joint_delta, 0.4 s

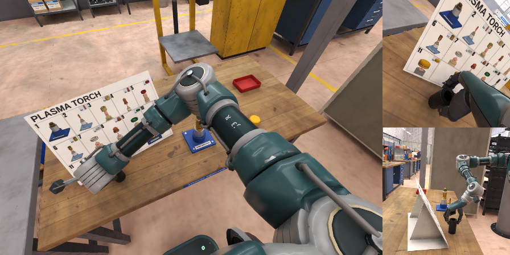R joints 83 5 -115 102 40 -79 112, 465 131 69, 0 -1 -100, 100 1 0, 37, tips 14 20 124, 24 71 125, 6 72 125, -10 43 56, -22 42 51. Torso joints 764. Base. Head -24 53. Camera 122 -30 657, 55 -24 -80, -40 -92 0

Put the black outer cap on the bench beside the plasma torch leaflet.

R496501499498493504503485t502521495i498488497m500491497r500499500l501500501 B500500500
